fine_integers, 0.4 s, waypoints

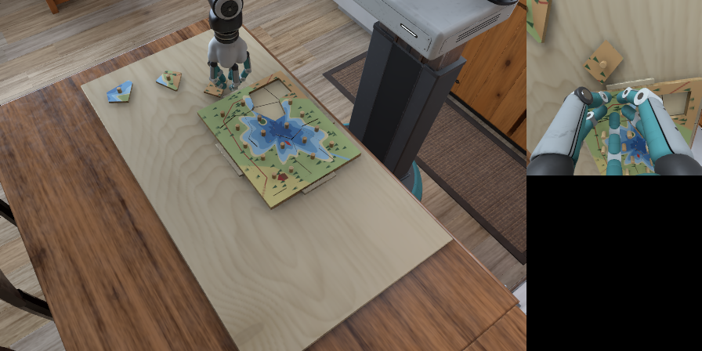R 524 -122 83, 4 -2 -100, -45 89 -3, 24, tips 0 -20 147, 19 -6 147, 12 16 146, -11 16 147, -18 -6 147. Base. Camera 893 624 907, -28 -45 -85, -83 55 -1
52370,-12159,8291,-7185,30273,-406,2385,0,-2035,14673,1882,-618,14675,1186,1571,14625,-1129,1620,14665,-1831,-622,14660,0,0,0

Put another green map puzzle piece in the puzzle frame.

53474,-18101,5275,-259,31430,-24,2414,0,-2058,14608,1879,-621,14600,1202,1573,14623,-1140,1652,14679,-1854,-640,14673,2,-1,-1
